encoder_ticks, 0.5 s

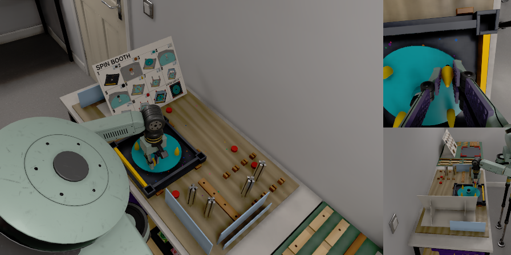R joints -109 104 69 128 66 98 71, 482 231 82, 0 0 -100, -100 7 0, 18. Torso joints 610. Base. Camera 108 -318 1023, 48 47 -74, 77 -63 9
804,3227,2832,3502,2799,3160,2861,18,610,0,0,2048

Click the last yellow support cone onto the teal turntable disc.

801,3209,2863,3519,2831,3142,2859,9,610,0,0,2048
